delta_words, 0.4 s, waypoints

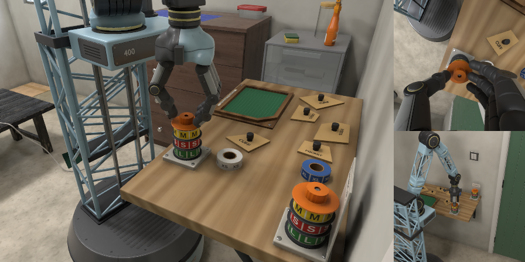R -24 278 559, -1 100 1, 99 1 -14, 38, tips 0 -32 176, 30 29 178, 0 29 178, -30 29 178. Camera 400, 0 51 86, 100 0 0

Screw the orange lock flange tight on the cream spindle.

R near 1 ccw 46 open 1t500500500i500500500m500500500r500500500
